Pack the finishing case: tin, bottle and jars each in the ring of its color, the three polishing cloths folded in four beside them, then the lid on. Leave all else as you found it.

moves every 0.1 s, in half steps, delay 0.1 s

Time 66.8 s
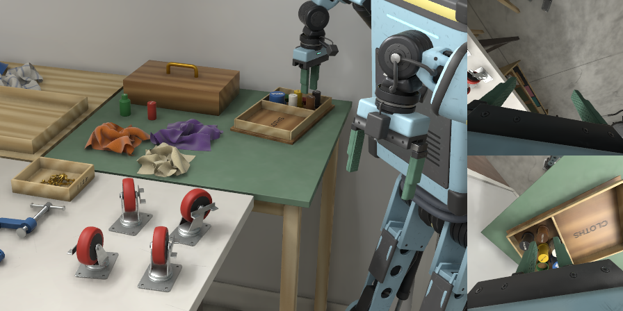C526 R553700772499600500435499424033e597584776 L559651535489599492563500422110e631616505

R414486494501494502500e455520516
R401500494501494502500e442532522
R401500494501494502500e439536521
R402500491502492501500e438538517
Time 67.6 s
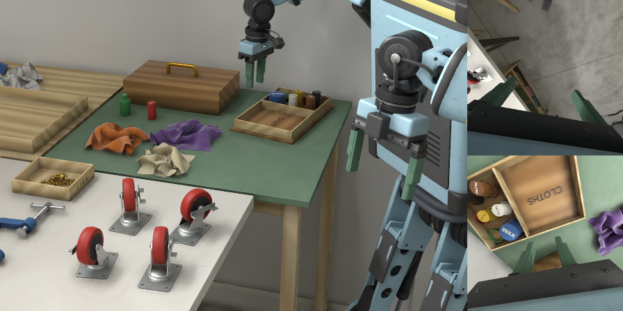C526 R512697769497600501443499418041e576595781 L559651535489599492563500422110e631616505

R403500493503494503500
R405500493503494503500
R403500493501492502504
R403500495501492502500
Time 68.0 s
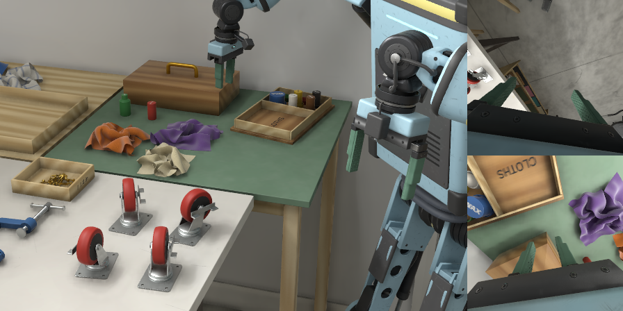C526 R491697768496600502447499415041e562605781 L559651535489599492563500422110e631616505

R403500493503494503500
R403498493503494503500
R403498493503494503500
R403500493501494504500
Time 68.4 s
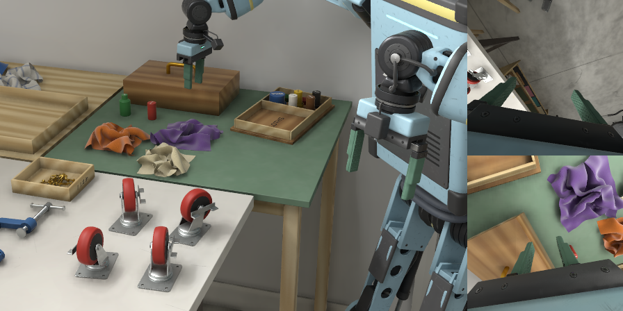C526 R469697766494600502451499413045e547619777 L559651536489599492563500422110e631616505

R401500494501494504504
R403504495503492503500
R409508494503494503500e422538426
R441520495503496503497
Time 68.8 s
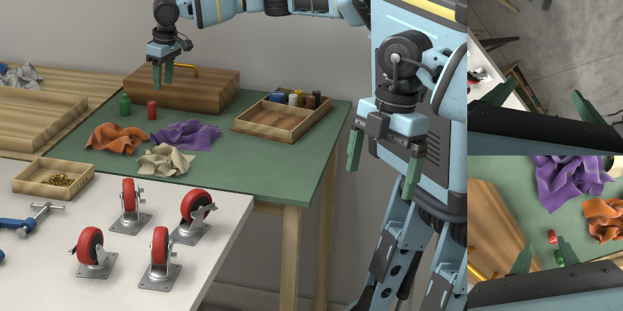C526 R448698765493600502455499410049e531633765 L559651536489599492563500422110e631616505

R475530499
R495524504
R499508502
hold
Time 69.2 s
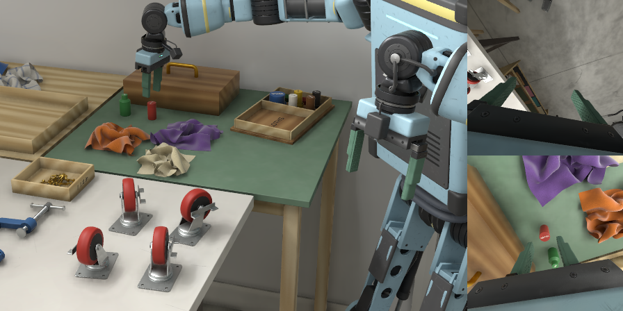C526 R443702764492600503457499410046e523637757 L559651536489599492563500422110e631616505

hold
hold
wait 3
R500502500
R500504500
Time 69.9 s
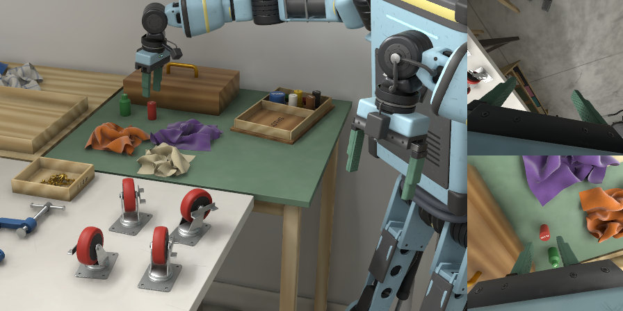C526 R443702764492600503457500410046e523637757 L559651536489599492563500422110e631616505

hold
hold
hold
R500512500
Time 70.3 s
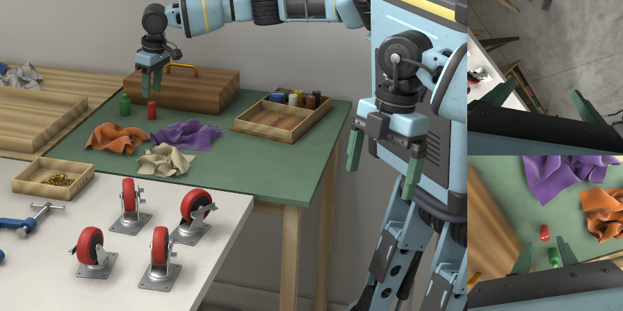C526 R443703764492600503457500410046e523637757 L559651536489599492563500422110e631616505

R500526500500500500503
R500540500
R498544501500500500496
R498538501
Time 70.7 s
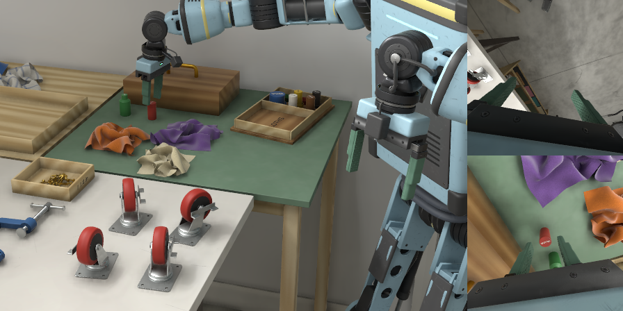C526 R443709764492600503457500410049e523639756 L559651536489599492563500422110e631616505

R499526498
R500512500
hold
R500500500
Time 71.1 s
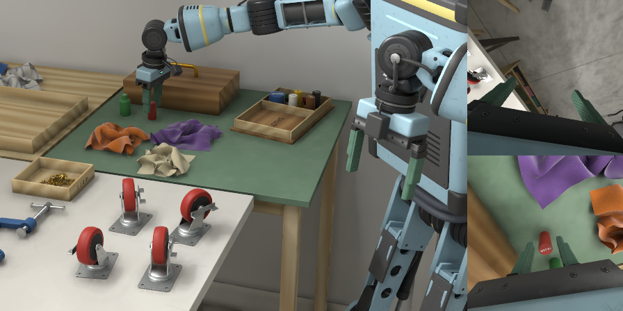C526 R443714764492600504457500410044e522642753 L559651536489599492563500422110e631616505

hold
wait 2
R500500500500500500471
hold
hold
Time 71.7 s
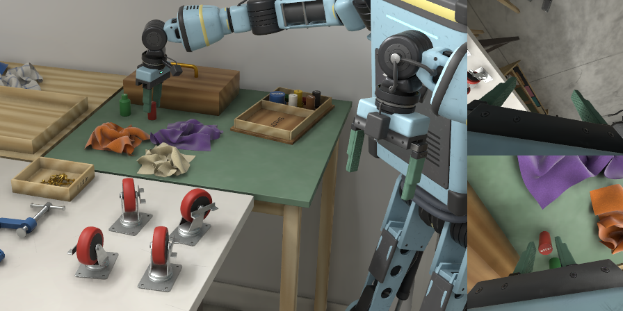C526 R443714764492600504457500410032e522642753 L559651536489599492563500422110e631616505

hold
hold
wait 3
R502476499
R502450499
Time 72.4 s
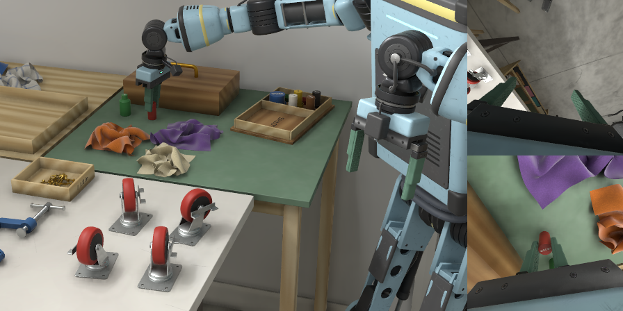C526 R443714764492600504457500410024e522642753 L559651536489599492563500422110e631616505

R505424503
R513412501500502500500
R540426502500508500500
R571450501499514498500
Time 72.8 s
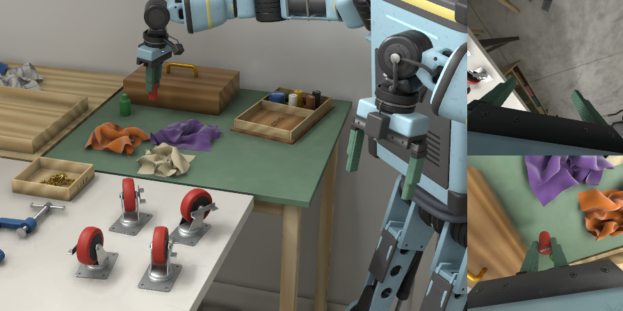C526 R445697764491600504455499411024e525635759 L559651535489599492563500422110e631616505

R592476502499518498500
R600494502498520499500
R601502499498520499500
R601502499498520499500
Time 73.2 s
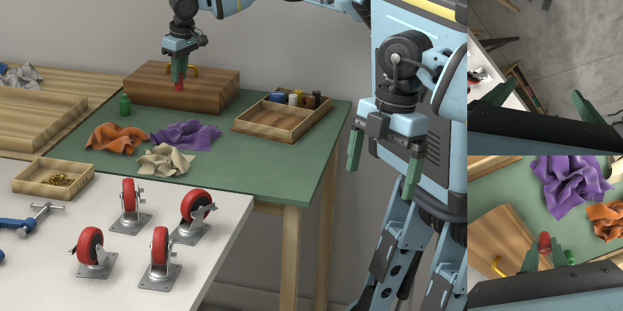C526 R465692765492599505443500418024e541624774 L559651536489599492563500422110e631616505

R602504501498522499500e570442529
R602504501498522499500
R601502506499520498500
R603502512499520496500
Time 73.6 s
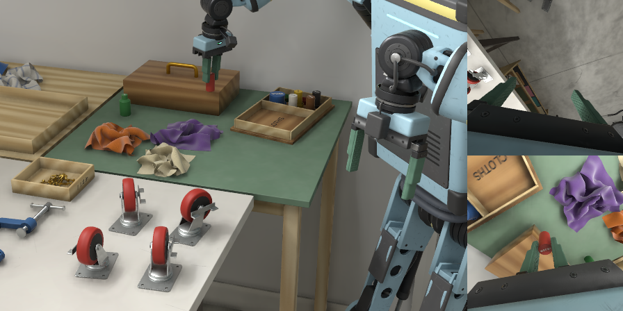C526 R487692765492600506431499427024e557610781 L559651536489599492563500422110e632616505

R597502521498522499500
R593502531498522501500
R591502537499520498500
R590500542499520498500e569462494
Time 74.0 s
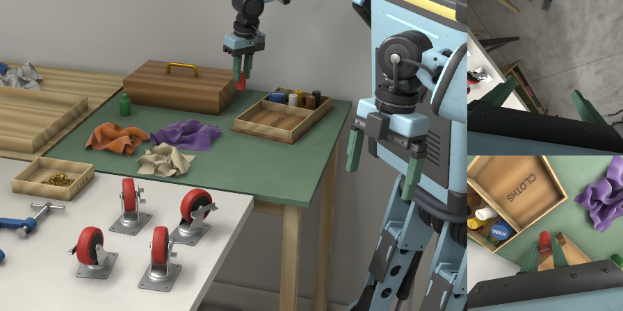C526 R508693770494600507420499439024e573597782 L559651536489599492563500422110e632616505

R591500544500520500500e570466491
R591500544500520500500e567466486
R591502544499518498500e564470485
R588502542499518498500e562476483
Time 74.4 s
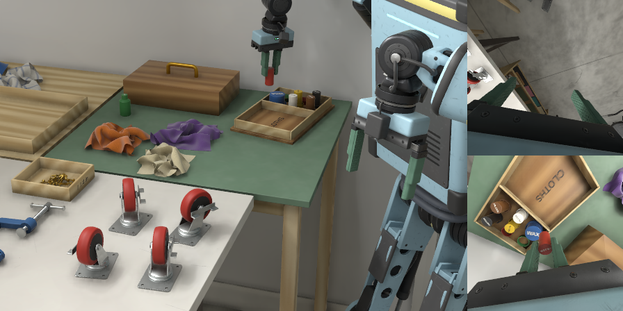C526 R528693780495600507412499452024e588589780 L559651536489599492563500422110e632616505

R588502542500520500500e561478481
R586508541500520500500e555486481
R569534533500518500500e528504495
R546560525499516498500e499522511
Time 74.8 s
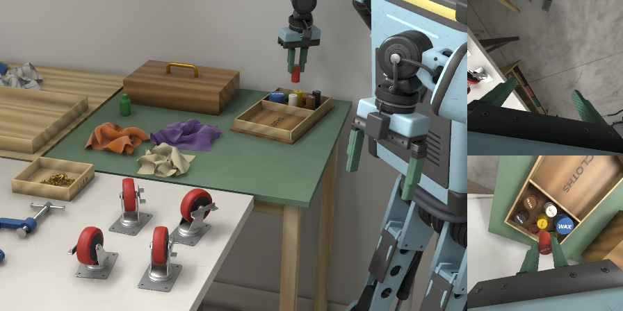C526 R547694789496600508406499466024e601585776 L559651535489599492563500422110e632616505

R522562513501510498500e482528517
R505548505502504499500
R499524498
hold
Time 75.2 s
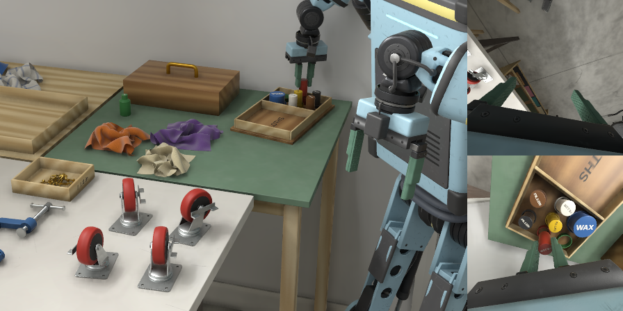C526 R552706791497600508404500472024e599590778 L559651536489599492563500422110e631616505

hold
hold
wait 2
R501498502
R501496502
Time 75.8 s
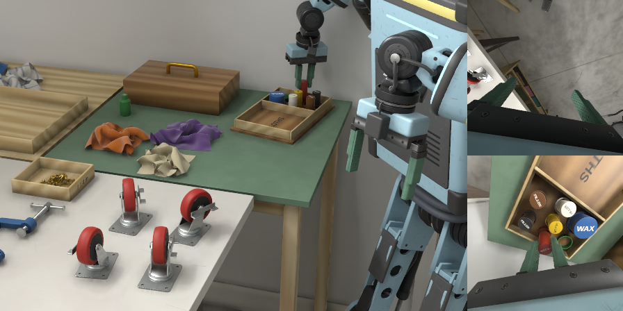C526 R552706791497600508404500472024e599590779 L559651536489599492563500422110e631616505

hold
hold
R499506498
R499512498
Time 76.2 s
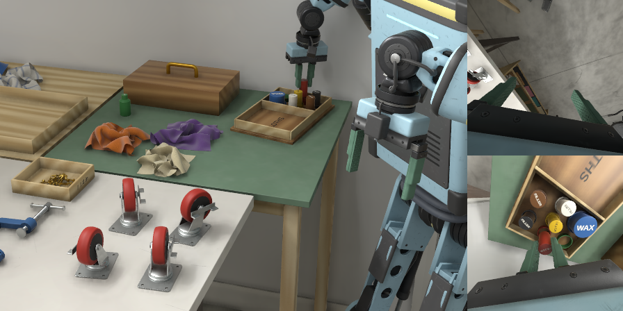C526 R552706791497600508404500472024e599590779 L559651536489599492563500422110e631616505

R500518500
R500522500
R500520500
R500512500
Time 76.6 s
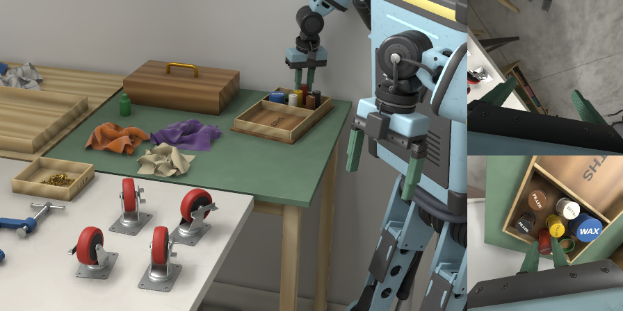C526 R552710791497600508404500472024e597592780 L559651536489599492563500422110e631616505

R500506500
hold
hold
R500500500500502500515
R500500500500502500508
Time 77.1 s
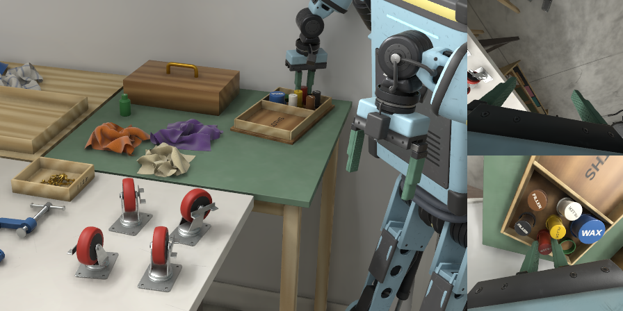C526 R552711791497600508404499472024e596593780 L559651535489599492563500422110e631616505

hold
hold
hold
hold
R500478500
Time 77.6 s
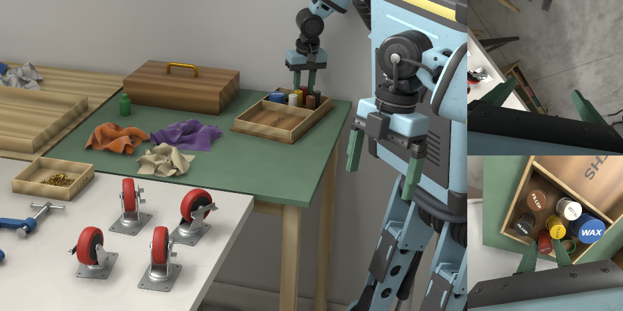C526 R552711791497600508404499472032e596593780 L559651536489599492563500422110e631616505

R498454499500498500500
R487436491500494500500
R469432486502492501505
R443454474505486503500e493486496
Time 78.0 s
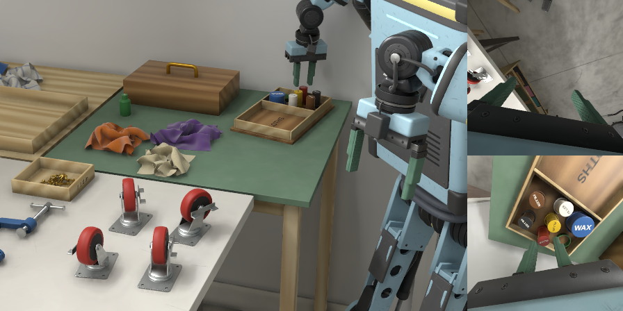C526 R551703790497600508404499470032e599588778 L559651536489599492563500422110e631616505

R422482463505478503500e465508509
R412496460507476504500e450516516
R412498460507476504500e446520515
R412494460505476505500e446524515
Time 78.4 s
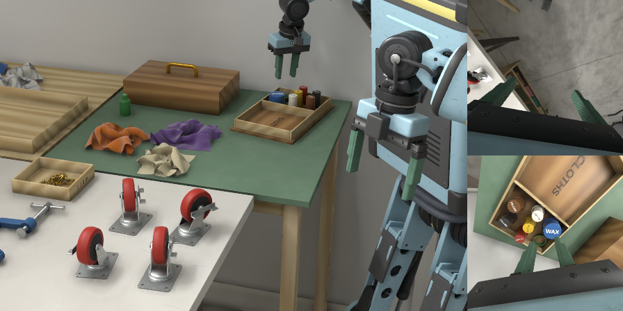C526 R535696783493599512410499457037e593587778 L559651536489599492563500422110e631616505

R412494460507476504500e444526513
R414496459508476506504e443530511
R414498459507476504503e442534509
R412496460507478504500
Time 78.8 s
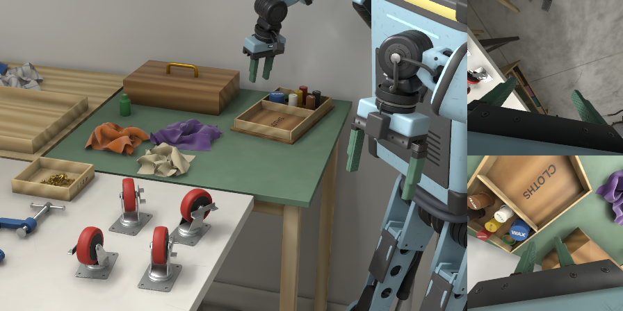C526 R516695774487598515419499441039e581593781 L559651536489599492563500422110e632616505

R409496463506478507500
R408496475506480507500
R406496488506482507500
R402498500506484507500
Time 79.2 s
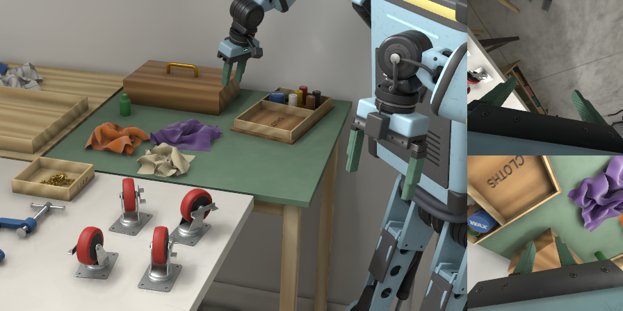C526 R496694767481597518430499428040e567602782 L559651535489599492563500422110e631616505

R402500506504488507500
R403500508504488507500
R403498508506488509500
R403498508506488509500
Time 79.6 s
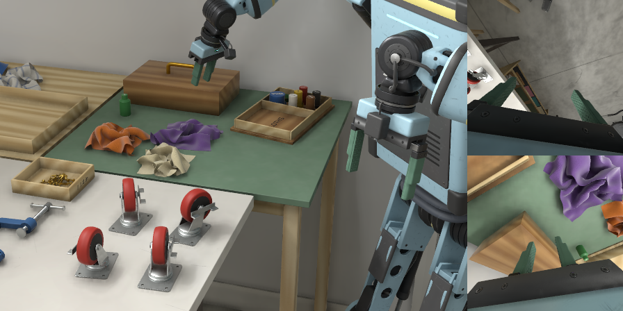C526 R474694767475595518438499421040e555612780 L559651536489599492563500422110e631616505

R403498510505488509500
R401498510505488509500
R401498508506488509500
R401498508506488509500
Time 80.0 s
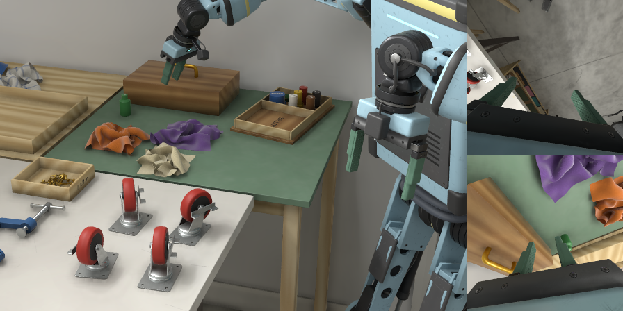C526 R452694769468593519446498416040e543623775 L559651536489599492563500422110e632616505

R403498508505488509500
R405506509506488509500
R411516508506490507500e431532428
R445528505504494505500
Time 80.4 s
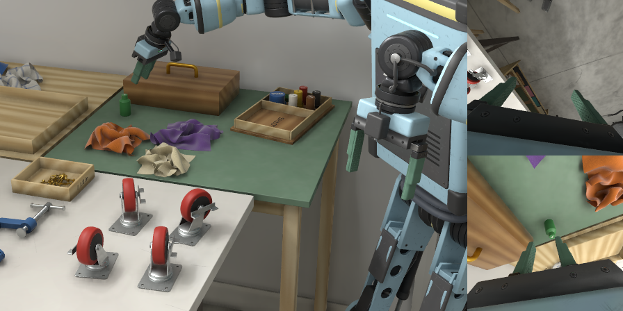C526 R431695771461590519454499411040e529634763 L559651536489599492563500422110e632616505

R480532501
R497522505
hold
R501500502
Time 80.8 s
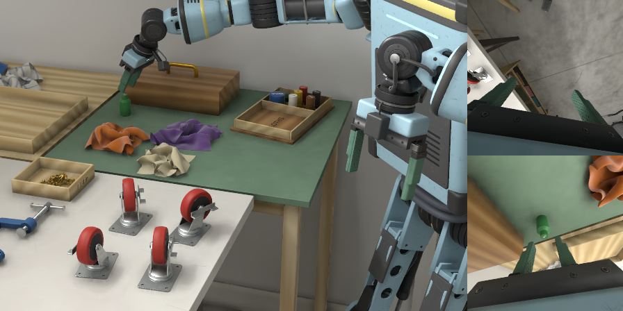C526 R424701771459589519456499410040e522638755 L559651536489599492563500422110e631616505

hold
hold
hold
R500502500
R500504500
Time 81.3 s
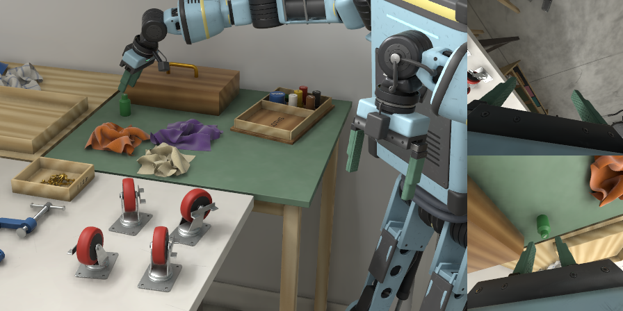C526 R424701771459589520456499410040e522638755 L559651536489599492563500422110e631616505

hold
hold
hold
R498508501500500500503
R496516501500500500496
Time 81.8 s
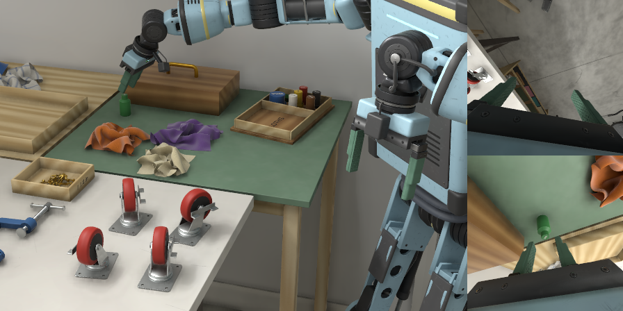C526 R424701771459589520456499410040e522638755 L559651536489599492563500422110e631616505

R492526502
R490530503500500500492
R494526502
R496516501
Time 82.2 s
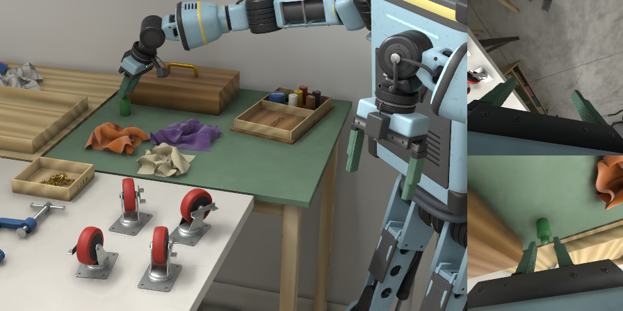C526 R423707772459589519456499410034e520641751 L559651536489599492563500422110e631616505

R498508501
hold
hold
R501500502500500500476
hold
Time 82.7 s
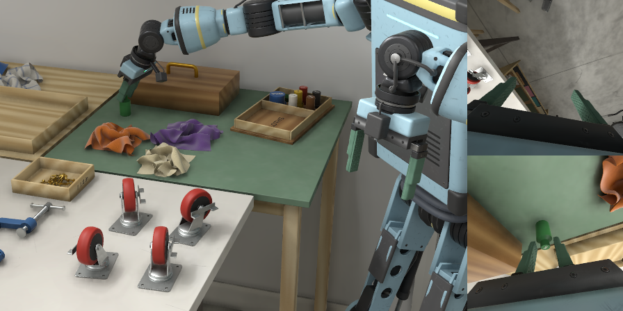C526 R422709772459589519456499410034e519642749 L559651536489599492563500422110e631616505

hold
R500500500
hold
hold
hold
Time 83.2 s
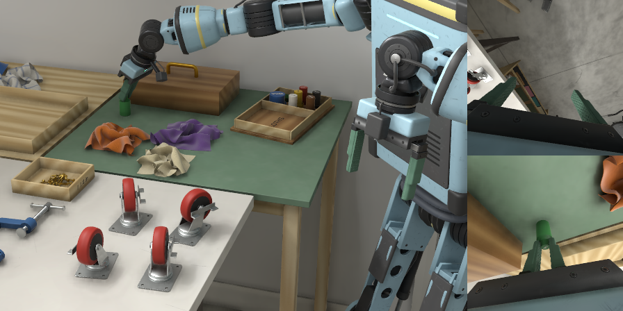C526 R422709772459589520456500410017e519642750 L559651535489599492563500422110e631616505

hold
R502478499
R506452498
R510424499
R520414497
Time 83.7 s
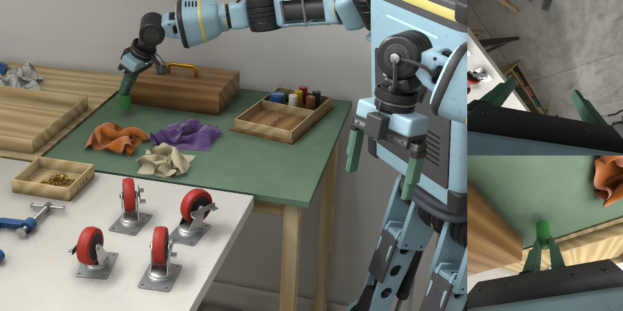C526 R423702772459589520456500410017e521640753 L559651536489599492563500422110e631616505

R544430492500504500500
R570456489500508500500
R588480487499512498500
R598494486499514498500
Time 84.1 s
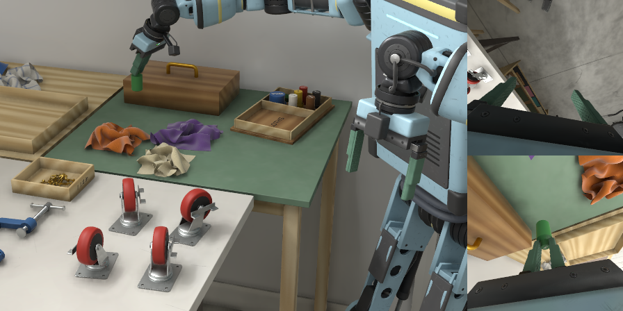C526 R434688770459589522452500412017e531631765 L559651536489599492563500422110e631616505

R599502483498514499500
R601504483498514499500
R602504485499514498500
R602504485499514498500
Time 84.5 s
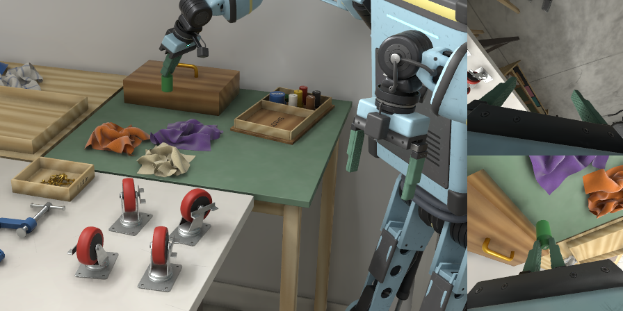C526 R456688766461589526443499418017e546620776 L559651536489599492563500422110e631616505

R602504485499514498500e557456520
R602502485499514498500e556460516
R602502485498514499500e555460512
R600502485498514499500
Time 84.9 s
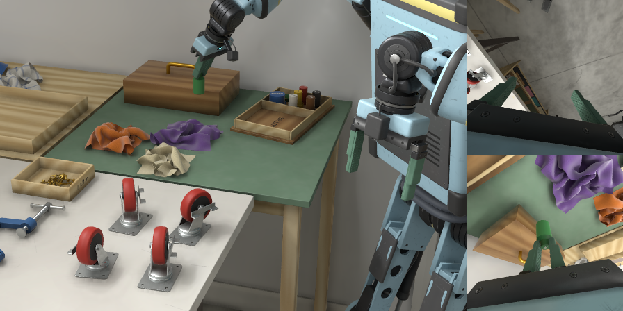C526 R478688763464589530435499424017e558610781 L559651536489599492563500422110e631616505

R598504496499514498500
R598504511499512498500
R592502533499510498500
R583502554499510498500
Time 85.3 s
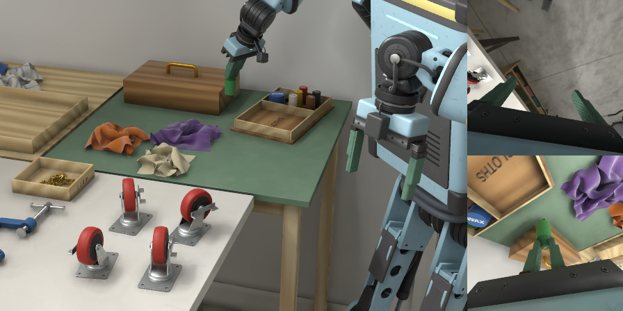C526 R500688764468589532428499430017e571600782 L559651535489599492563500422110e631616505

R576502566500510500500e573460493
R575502569500508500500e574464488
R574500567500508500500e568466484
R572500567500510500500e561468481
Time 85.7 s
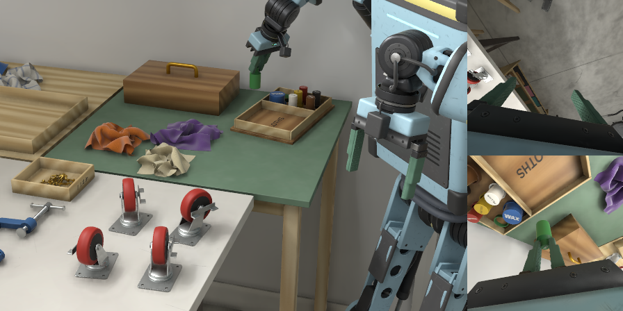C526 R517688778470589534424499436017e587591780 L559651536489599492563500422110e632616505

R573500569500510500500e559472480
R573504569499508498500
R561526558499508498500
R545552544500508500500
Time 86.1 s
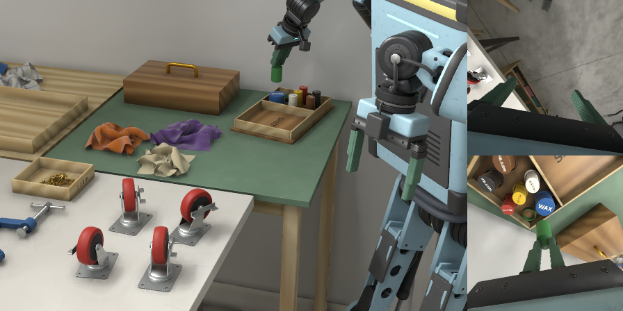C526 R533689793473589536419499441017e600584776 L559651536489599492563500422110e632616505

R525560524
R508550508502502499500
R500530500
hold
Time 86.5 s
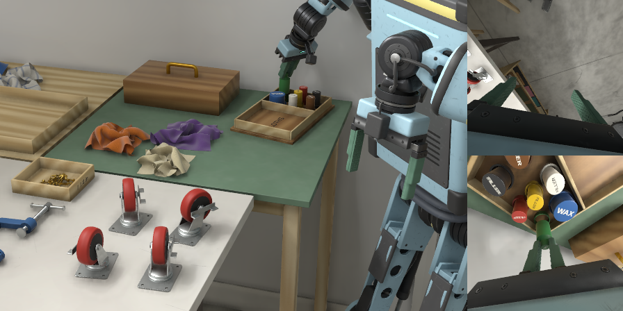C526 R538701798474589537418500443017e602592779 L559651536489599492563500422110e632616505

hold
hold
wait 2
R500498500
R500496500
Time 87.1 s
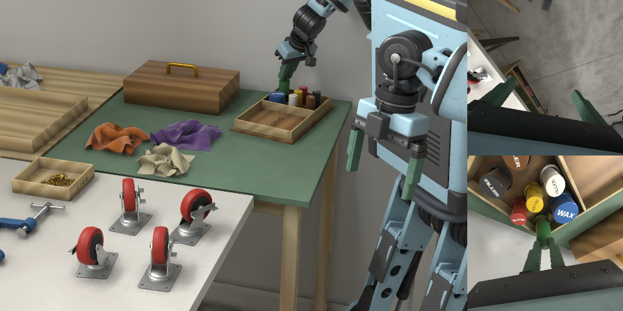C526 R538701798474589537418500443017e601593780 L559651536489599492563500422110e632616505

hold
hold
R502504499
R503510497
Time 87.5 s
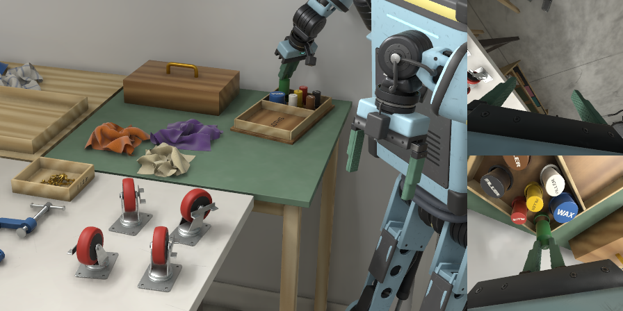C526 R538701798474589537418500443017e601593779 L559651536489599492563500422110e632616505

R501516496
R499520498
R500518500
R500512500
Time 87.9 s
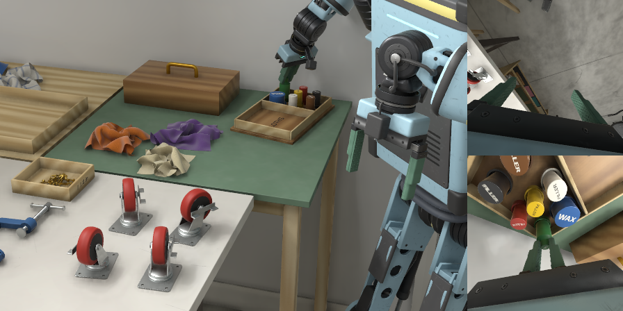C526 R538704797474589537418500443017e601596780 L559651536489599492563500422110e632616505

R499506498
hold
hold
hold
